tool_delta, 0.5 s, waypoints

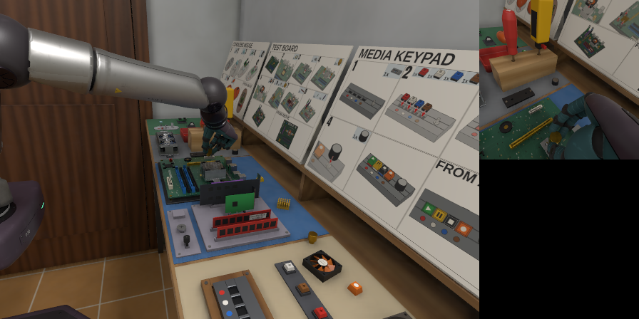R -71 289 766, -35 90 25, 62 2 78, 11, tips 15 34 124, 24 59 125, 6 60 125, -10 43 56, -22 41 51. Base. Camera 372, 2 38 92, 100 -6 0

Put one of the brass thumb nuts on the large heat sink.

R505505517501502494489t502515495i498491497m499492496r500501500l500500500 B500500500
